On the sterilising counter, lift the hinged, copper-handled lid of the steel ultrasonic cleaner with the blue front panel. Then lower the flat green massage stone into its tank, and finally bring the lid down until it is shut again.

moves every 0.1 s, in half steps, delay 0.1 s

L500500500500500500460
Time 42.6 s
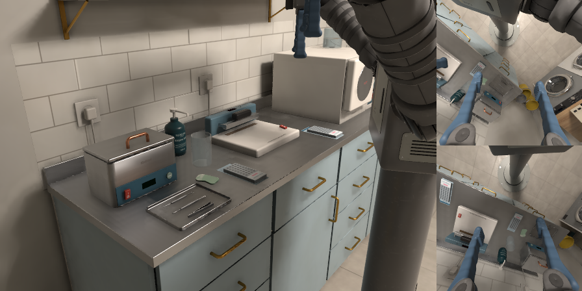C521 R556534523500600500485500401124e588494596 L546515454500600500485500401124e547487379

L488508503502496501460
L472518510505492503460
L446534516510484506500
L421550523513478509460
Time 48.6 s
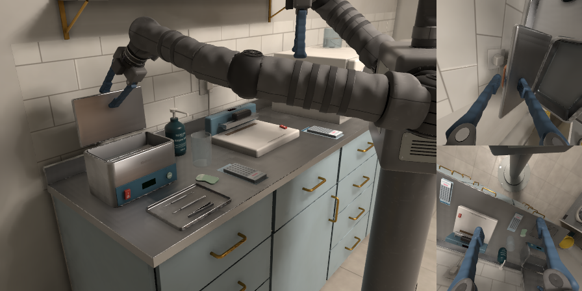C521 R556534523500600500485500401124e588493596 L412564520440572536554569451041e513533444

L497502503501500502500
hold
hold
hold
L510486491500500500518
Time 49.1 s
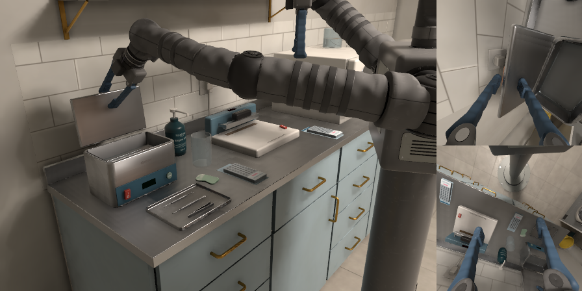C521 R556534523500600500485500401124e588494596 L411564521440571536553570452041e514534445

L525472485500502500500
L552462478494510502500
L577468478486518502500
L596482481478528504500e493484409
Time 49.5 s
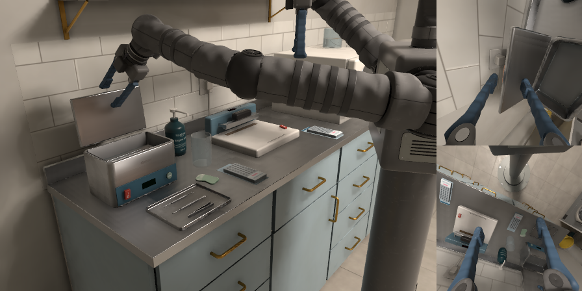C521 R556534523500600500485500401124e588494596 L415561519440571536552570450059e513532438

L608500486474534503500
L613514491472538503500
L614522495472540503500
L615528497470540504500
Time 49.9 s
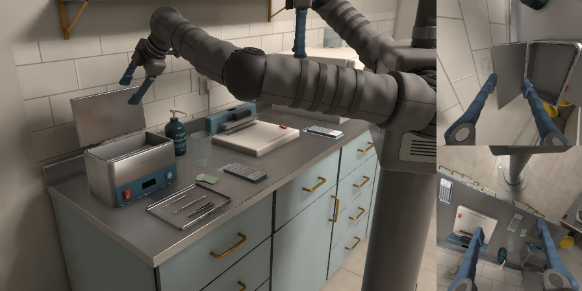C521 R556534523500600500485500401124e588494596 L431559517444574537540563434059e512530424

L615532497470540504500
L613534497470540504500
L613538497469540502500
L609546498469540502500
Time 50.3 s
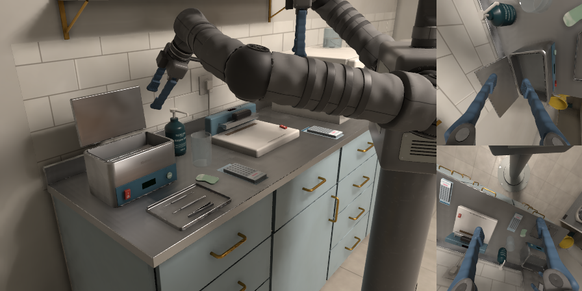C521 R556534523500600500485500401124e588494596 L450564516449578536522552418059e512527416

L603558498469538502500
L595568498470538504500
L584578496470538504500
L572590498470540504500
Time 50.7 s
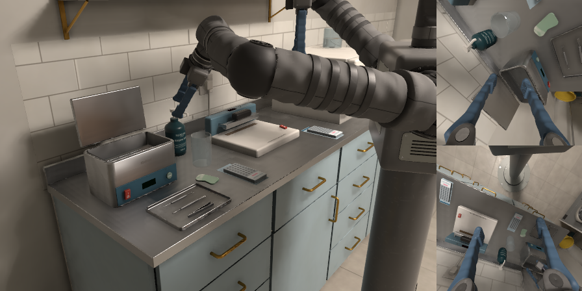C521 R556534523500600500485500401124e588494596 L467572516454583533501538407059e513526413

L559598497472540503500
L547606498472540503500e491532515
L536608497472538503500e491534519
L528612497470538504500e492536525
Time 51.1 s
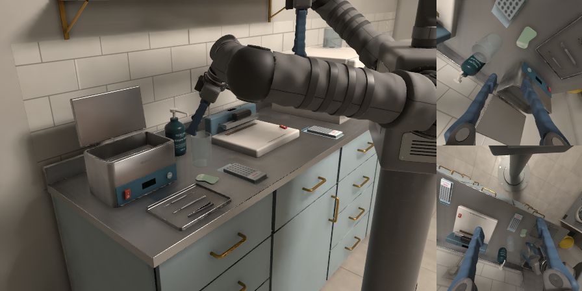C521 R556534523500600500485500401124e588494596 L477588515459587529479522405059e512528413

L522614496470538504500
L520614497474534505500
L516612498480528503500
L514604498
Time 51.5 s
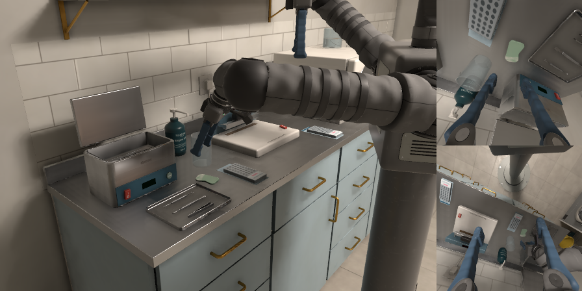C521 R556534523500600500485500401124e588493596 L481606515462590522459505409059e511534418

L512592499
L506572498498502501500
L504554499
L502532499
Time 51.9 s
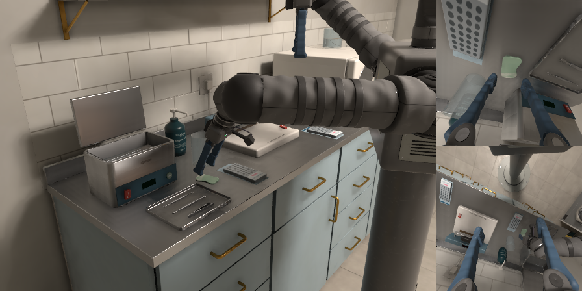C521 R556534523500600500485500401124e588493596 L483622514463591520452500412059e510541420

L500516500
hold
hold
hold
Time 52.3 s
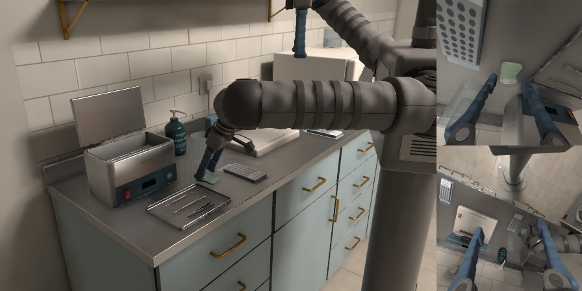C521 R556534523500600500485500401124e588494596 L483626514463591520452500412059e510544421

hold
L502504501500502500500
L503508503
L503512503
L501512502
L500514500
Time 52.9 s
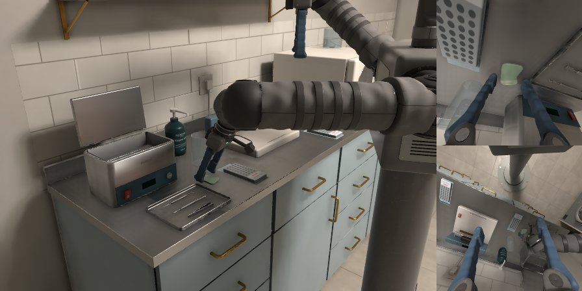C521 R556534523500600500485500401124e588494596 L484627515463591521452500412059e510544421

L500514500
L500516500
L500516500
L500500500
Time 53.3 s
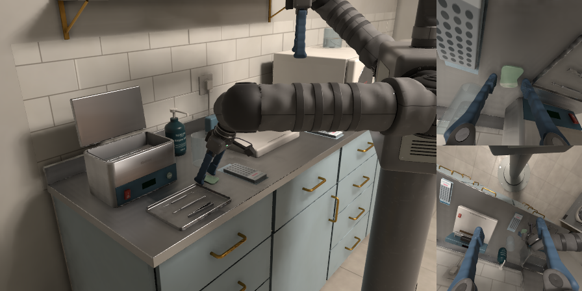C521 R556534523500600500485500401124e588494596 L484629515463591521452500412059e510546422

hold
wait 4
L500500500500500500460
L500500500500500500460
L500500500500500500460
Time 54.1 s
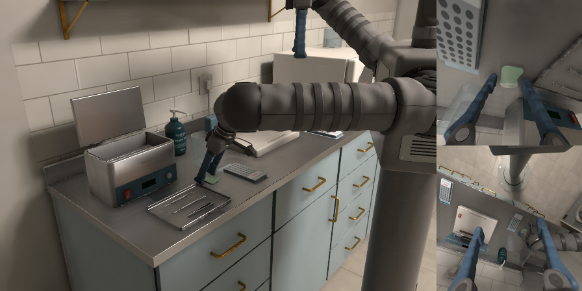C521 R556534523500600500485500401124e588494596 L484629515463591520452500412059e510545422

hold
L500500500500500500460
L500500500500500500490
L500498500500500500490
L500490500500500500490
L500476500
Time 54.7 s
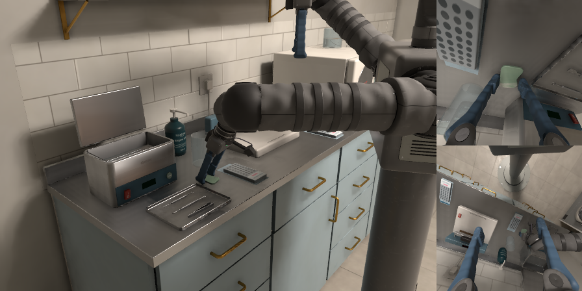C521 R556534523500600500485500401124e588494596 L484629515463591520452500412045e510545422

L500458500
L500442500
L500440500
L500448500
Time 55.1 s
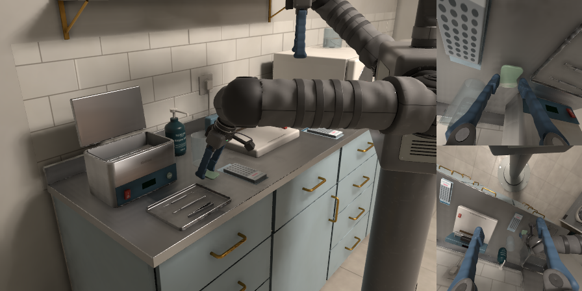C521 R556534523500600500485500401124e588494596 L484623515463591521452500413045e510542421

L500466500
hold
hold
L500498500
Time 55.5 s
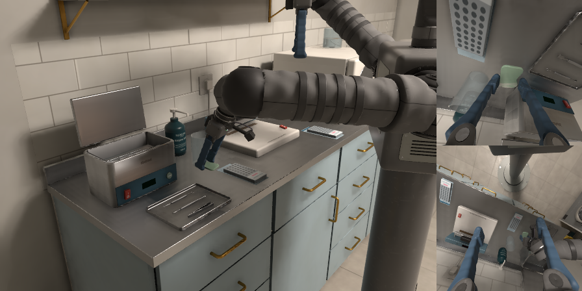C521 R556534523500600500485500401124e588494596 L484617515463591521452500412045e510538420

hold
hold
L498480501
L496458499500498500500
L491428498500494500500
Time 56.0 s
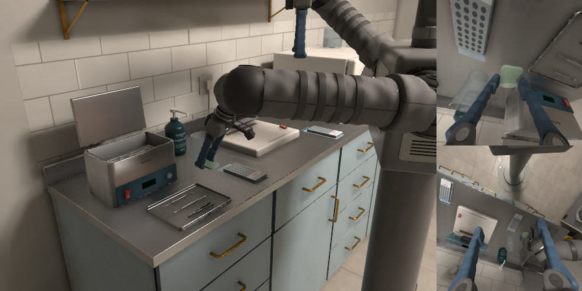C521 R556534523500600500485500401124e588494596 L483615515463591521452500412045e510537420

L487406497500492500500
L479386497500490500500
L467378494500488500500
L439390489500486500500
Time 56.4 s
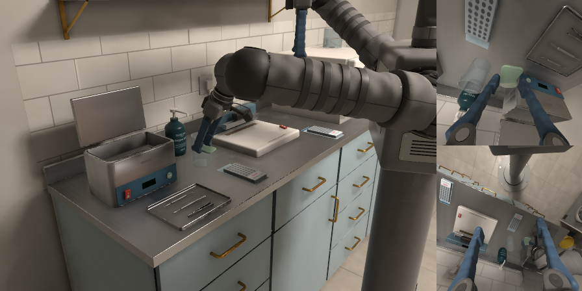C521 R556534523500600500485500401124e588494596 L481600514462591519456500410045e512529420

L410414487500486500500e508470508
L381448482500486500500
L366474479500486500500
L358490478501486502500
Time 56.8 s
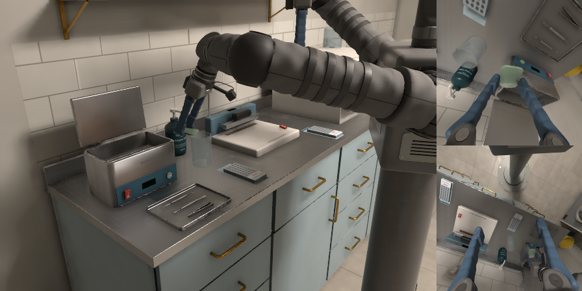C521 R556534523500600500485500401124e588493596 L466586512462591516463500407045e513522421

L355498476499486502500
L355504476499486504500
L358510478499486504500
L375536479501488504500
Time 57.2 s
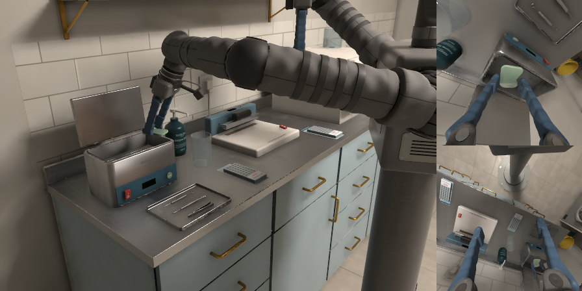C521 R556534523500600500485500401124e588493596 L443586509461591512470500405045e513526428

L394566482501490504500
L430592487
L461602492
L484596496
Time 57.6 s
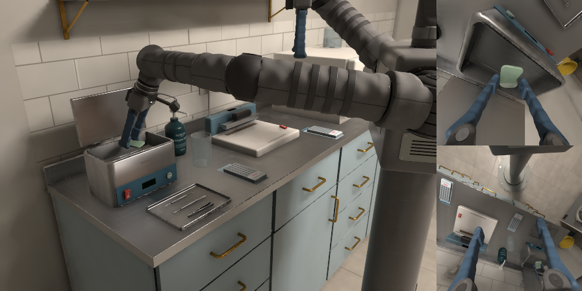C521 R556534523500600500485500401124e588493596 L427596506460591511475501403045e512534439

L496582499
L498562501
L500544500500500500513
L500526500
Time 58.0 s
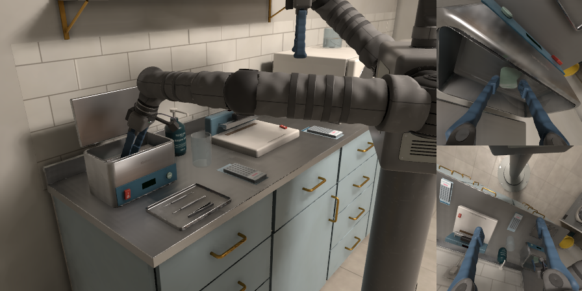C521 R556534523500600500485500401124e588493596 L425609506459590511475500403045e512542440

hold
hold
hold
hold
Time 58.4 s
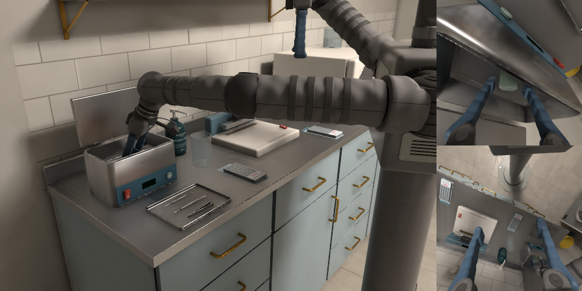C521 R556534523500600500485500401124e588494596 L425611506459590511475500403058e512544440

L499476502
L497448505
L496416509
L497402511
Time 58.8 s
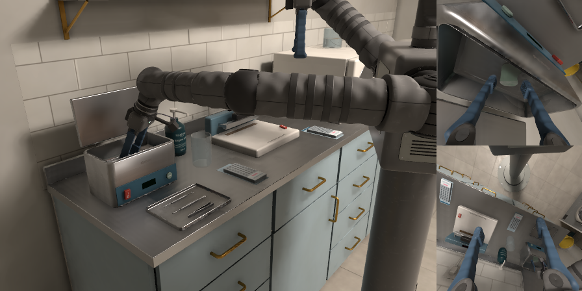C521 R556534523500600500485500401124e588494596 L425606506458590511475500403058e512542441

L495404512
L494416508504496499483
L494432510512486499500
L494442508522476498500
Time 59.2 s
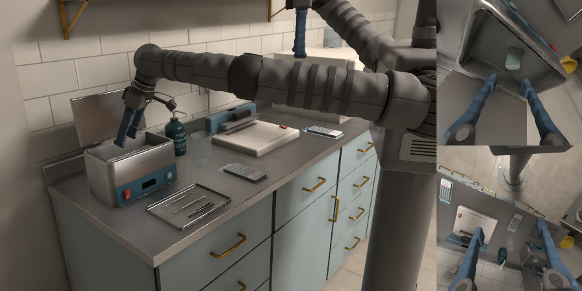C521 R556534523500600500485500401124e588494596 L424592508459590511476501403057e513535444

L494450510529470499500
L494452510532466498500
L495452512532466498500
L494452510532464498500
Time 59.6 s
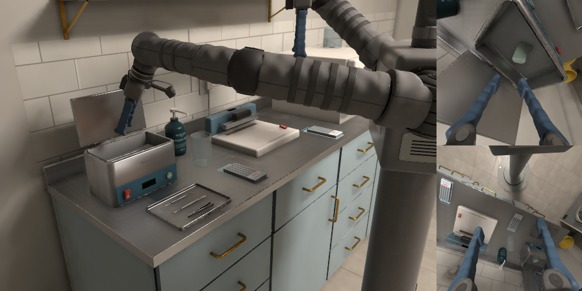C521 R556534523500600500485500401124e588494596 L423583509457588518493517402041e513532442

L492454510532466498500
L493454512532466498500
L493454512532466498500
L491452513532466498500e496498478
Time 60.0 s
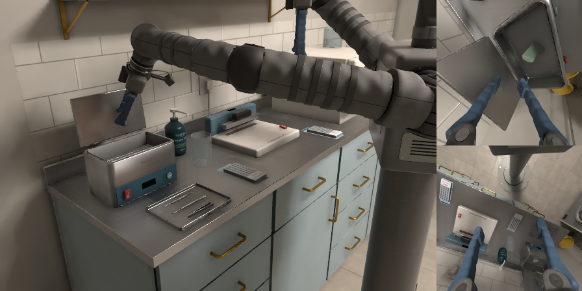C521 R556534523500600500485500401124e588494596 L422575511454585525513534407041e513529439

L491452513532466498500
L491454513532464498500
L490454511532464498500
L493454512532466498500
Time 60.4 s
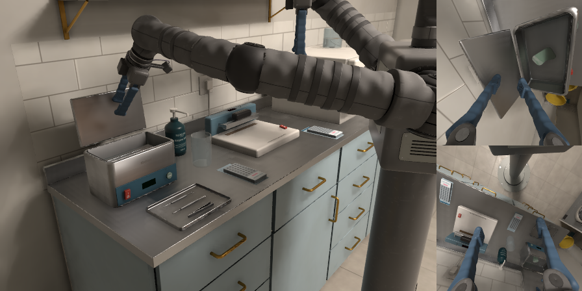C521 R556534523500600500485500401124e588494596 L421568513450581531531550419041e513529436

L493452512533466500500
L491452513533466500500
L491454513532466498500
L492458510531468498500
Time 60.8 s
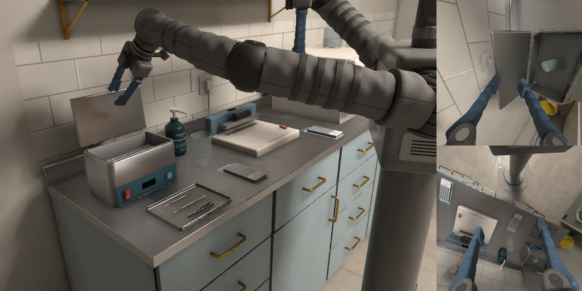C521 R556534523500600500485500401124e588494596 L420560515444575535546563437041e513527433

L496470507522478498500
L497484503
hold
hold
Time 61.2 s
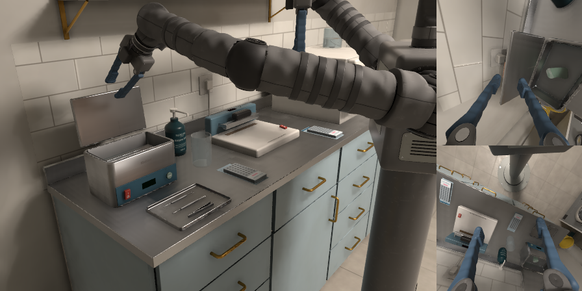C521 R556534523500600500485500401124e588494596 L419555516440571536553569451041e513527432

hold
L491512506
L481524513
L468538521
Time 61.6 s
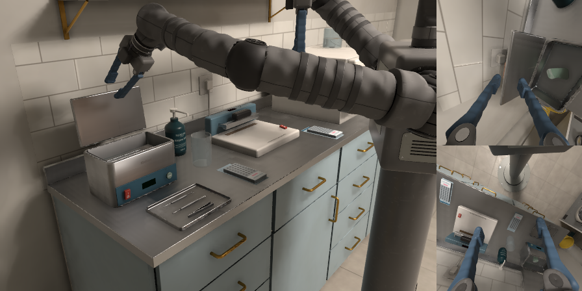C521 R556534523500600500485500401124e588494596 L418556517440571536553569451041e513527433

L464540522
L468538521
L475528515499498502500
L491514504
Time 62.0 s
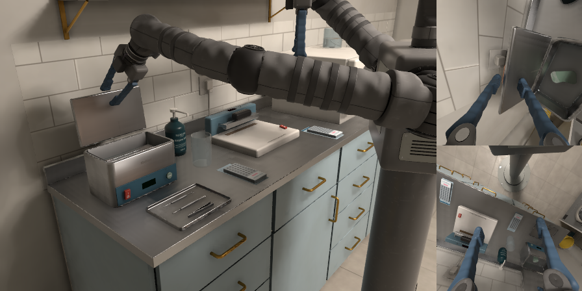C521 R556534523500600500485500401124e588493596 L413562520440572536553569451041e513531441

L506502492498498501494
L521496478497500497500
L533494469497500495487
L541500460494500493500
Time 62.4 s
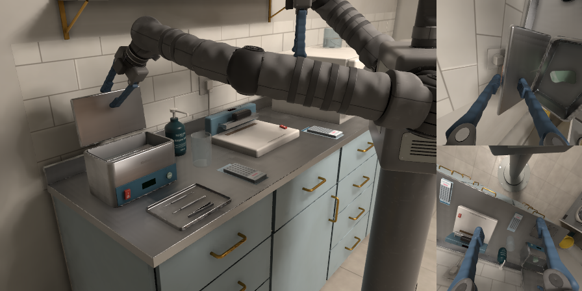C521 R556534523500600500485500401124e588494596 L414563519440572535554568451041e513531441

L548508454494500493481
L550520454494500491500
L548530454494500491496
L541542460494500491500
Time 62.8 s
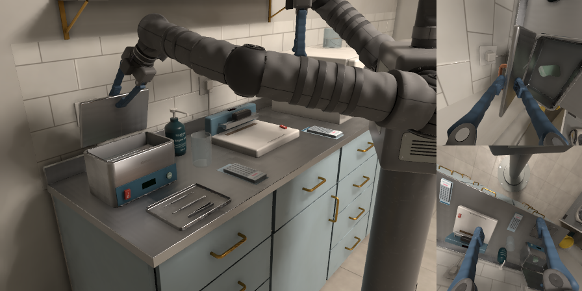C521 R556534523500600500485500401124e588494596 L421564512443575533556565449019e512529429

L536550466494502493500
L537554467494502493500
L538554465497500495522
L545558459
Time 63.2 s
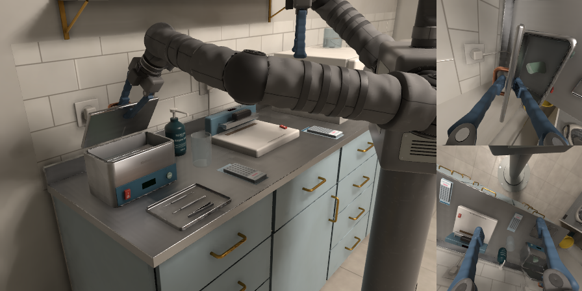C521 R556534523500600500485500401124e588494596 L428572506446578530558561446019e511530420

L552562453499500498538
L554566453
L550568456
L540566465e507536447
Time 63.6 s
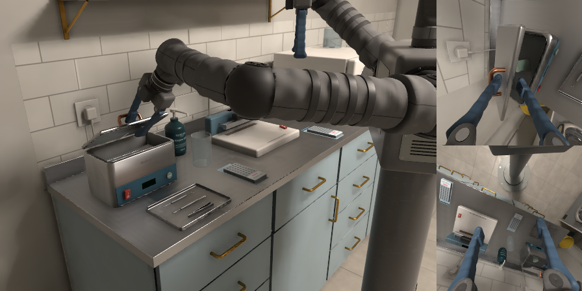C521 R556534523500600500485500401124e588494596 L436582498446579530559561446050e512534408

L530558473
L522548482
L515540486
L511534489
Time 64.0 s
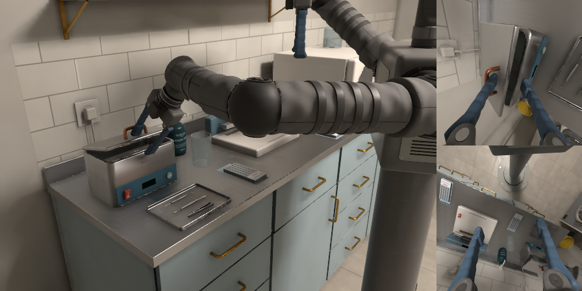C521 R556534523500600500485500401124e588494596 L441591494446578530559561447057e513539400

L508524492
L505516497
L502508499
L500506500
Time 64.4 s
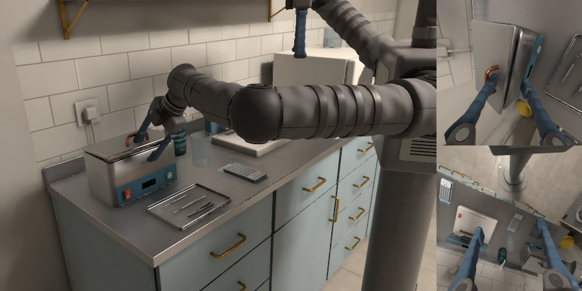C521 R556534523500600500485500401124e588494596 L442595493446579530559560446056e513542398

L500504500
L500504500
L500504500
hold
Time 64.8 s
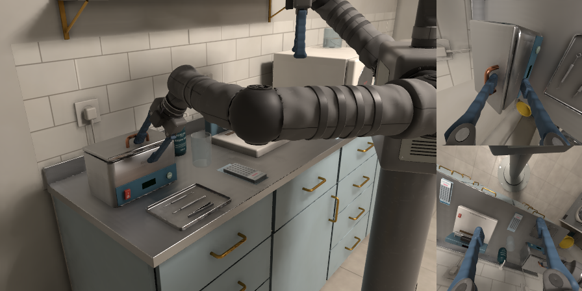C521 R556534523500600500485500401124e588494596 L442596493446579530559560446056e513542398

L502504499
hold
L503502497
L507500494
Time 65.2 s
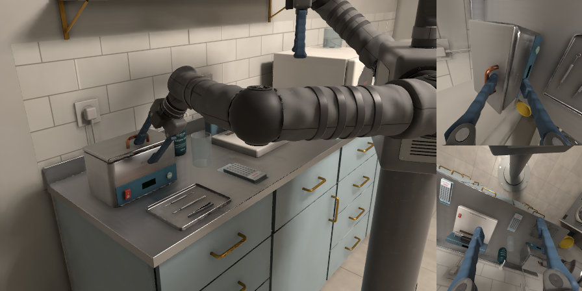C521 R556534523500600500485500401124e588494596 L442597493446579530559560446057e513542398

L511496489
L520486482
L528472474
L538450465
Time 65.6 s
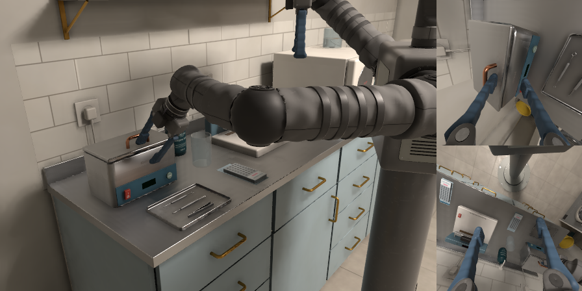C521 R556534523500600500485500401124e588494596 L445595491446579530559560446057e514542396

L546432457
L550424454
L546426457
L533448469
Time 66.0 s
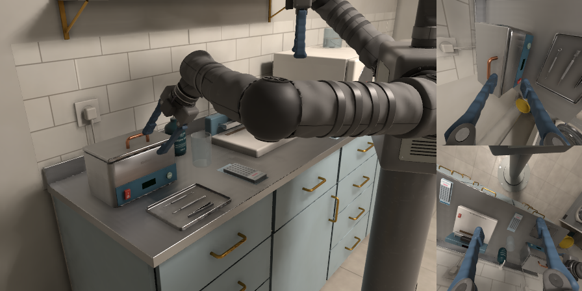C521 R556534523500600500485500401124e588494596 L452585484446579530559561447057e517537388

hold
hold
hold
hold
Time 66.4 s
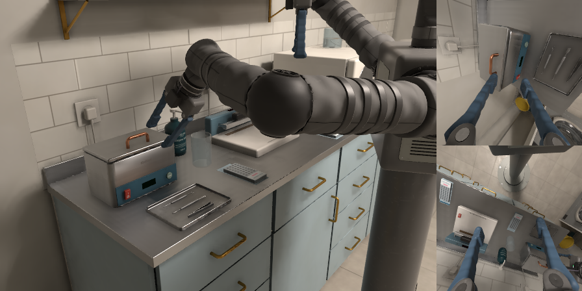C521 R556534523500600500485500401124e588494596 L455580481446579530559561446057e520534383

hold
hold
hold
hold
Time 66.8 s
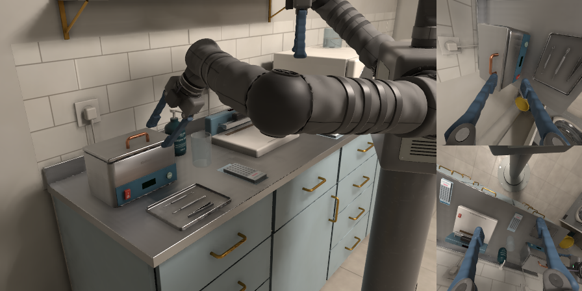C521 R556534523500600500485500401124e588494596 L455580481446579530559560446057e520534383

hold
hold
hold
hold
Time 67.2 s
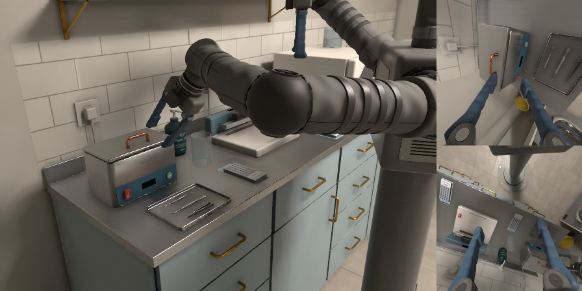C521 R556534523500600500485500401124e588494596 L455580481446579530559560446057e520534383

hold
hold
hold
hold
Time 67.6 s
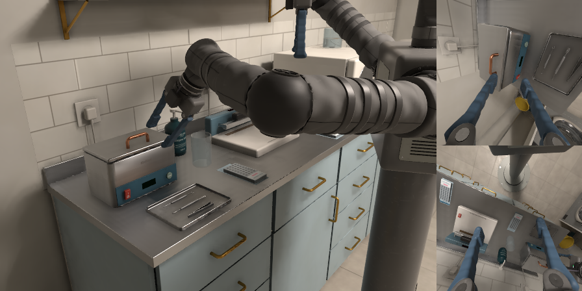C521 R556534523500600500485500401124e588494596 L455580481446579530559560446057e520534384

done
